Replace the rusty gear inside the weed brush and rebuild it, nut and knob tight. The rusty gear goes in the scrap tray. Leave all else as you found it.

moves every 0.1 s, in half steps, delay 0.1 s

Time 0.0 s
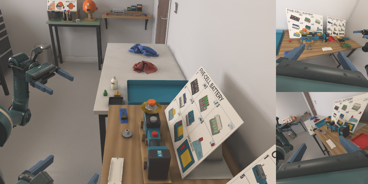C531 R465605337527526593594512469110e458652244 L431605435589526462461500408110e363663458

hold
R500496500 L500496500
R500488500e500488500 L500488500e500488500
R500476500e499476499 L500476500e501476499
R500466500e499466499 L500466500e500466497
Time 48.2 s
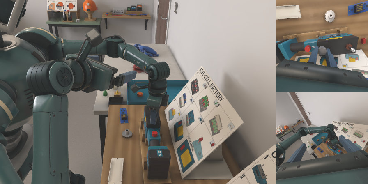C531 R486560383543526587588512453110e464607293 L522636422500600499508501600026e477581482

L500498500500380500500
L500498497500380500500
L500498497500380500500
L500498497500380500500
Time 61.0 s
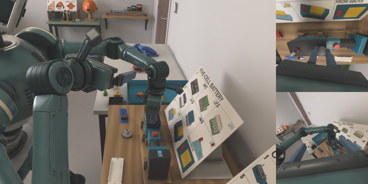C531 R486560383543526587588512453110e464607293 L521635422500600500501500400026e477582482

L503500500499380499500
L503498500499380499500
L503498500499380499500
L503498500499380499500
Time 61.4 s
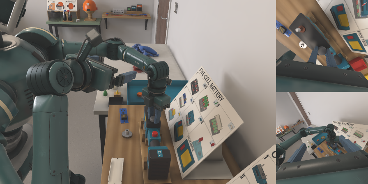C531 R486560383543526587588512453110e464607293 L521635422500600500579500438026e477584482

L503498500499380499500
L503498500500380500500
L503498500500388500500
L501498501499430499500
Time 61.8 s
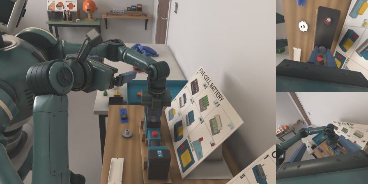C531 R486560383543526587588512453110e464607293 L522635422499600500598501520026e477585482

L501498501499474499500
hold
hold
L501498501501500499510
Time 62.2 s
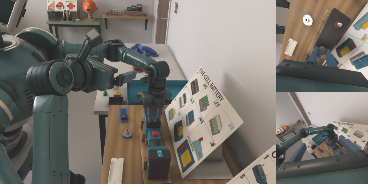C531 R486560383543526587588512453110e464607293 L522635422500600499595501531026e477585482

L501498501501500499509
hold
L499502499
L500502500500508500500
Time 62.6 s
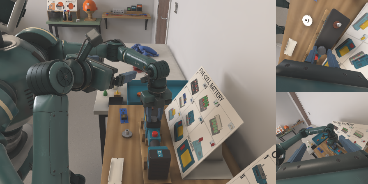C531 R486560383543526587588512453110e464607293 L522635422500600500595500531035e477585482

L500502500500550500500
L500500500500594500500
L500500500500616500500
L500500500500620500500
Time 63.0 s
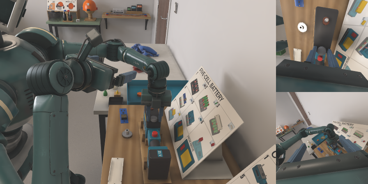C531 R486560383543526587588512453110e464607293 L522635422500600500597500474035e477584482

L500500500500620500500
L500500500500618500500
L500500500500620500500
L500498500500620500500
